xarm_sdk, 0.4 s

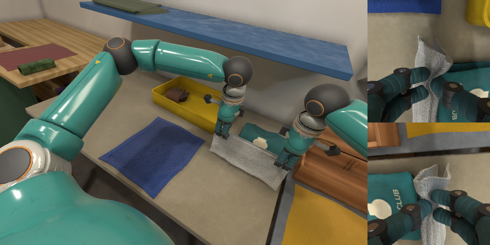R 547 -178 941, 25 -1 -97, -97 2 -25, 0, tips 0 -5 144, 12 10 145, -12 12 145. L 551 12 940, 24 -1 -97, 97 -2 24, 0, tips 0 10 143, 12 -7 144, -12 -7 145. Base. Camera 61 -99 1342, 68 38 -62, 55 -83 10
right.set_servo_cartesian([547.3, -177.7, 941.2, -165.7, -0.5, -91.3])
right.set_gripper_position(0)
right.move_thumb(0.0, -4.5, 143.9)
right.move_index(11.5, 10.5, 144.7)
right.move_middle(-11.5, 11.6, 144.9)
left.set_servo_cartesian([550.8, 12.2, 940.3, 166.3, 0.3, 89.0])
left.set_gripper_position(2)
left.move_thumb(0.0, 10.4, 143.4)
left.move_index(11.5, -7.1, 144.2)
left.move_middle(-11.5, -6.9, 145.0)
base.move(0.0, 0.0, 0.0)

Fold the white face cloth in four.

right.set_servo_cartesian([547.0, -178.4, 939.9, -165.7, -0.6, -91.3])
right.move_thumb(0.0, 17.8, 129.9)
right.move_index(11.5, -6.3, 137.0)
right.move_middle(-11.5, -4.5, 137.7)
left.set_servo_cartesian([550.7, 13.1, 938.9, 166.3, 0.2, 89.1])
left.set_gripper_position(0)
left.move_thumb(0.0, -11.5, 131.4)
left.move_index(11.5, 7.7, 137.0)
left.move_middle(-11.5, 11.2, 136.0)
base.move(0.0, 0.1, 0.0)
